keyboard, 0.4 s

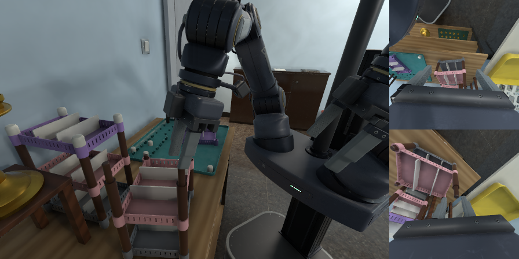R -28 193 286, -25 96 -13, 46 0 -89, 36. L 237 170 289, -39 91 12, -29 0 -96, 110. Base. Camera 1273, 0 43 90, 100 0 0

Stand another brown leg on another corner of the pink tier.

R> a11 f3 w95 e1
